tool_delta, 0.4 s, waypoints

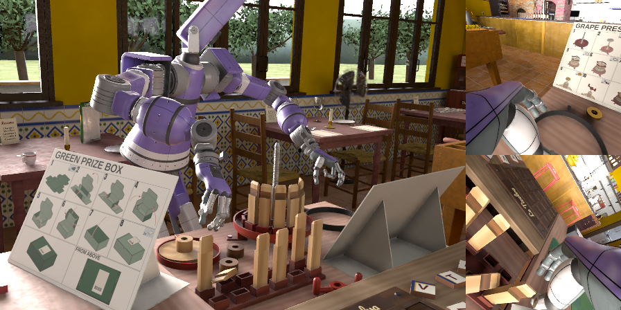R -46 409 1071, -27 94 -20, 60 0 -80, 30, tips 15 24 125, 24 69 125, 6 69 125, -10 40 66. L 377 482 1726, -5 82 -57, -100 0 9, 68, tips 15 -5 125, 24 -88 125, 6 -88 125, -10 -41 65. Base. Camera 616, 1 22 98, 100 -3 0

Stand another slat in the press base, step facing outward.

R498500501500500501501t500500500i501500500m500501500r500500500 L499500500500500500501t500500500i500500500m500499500r500500500 B500500500
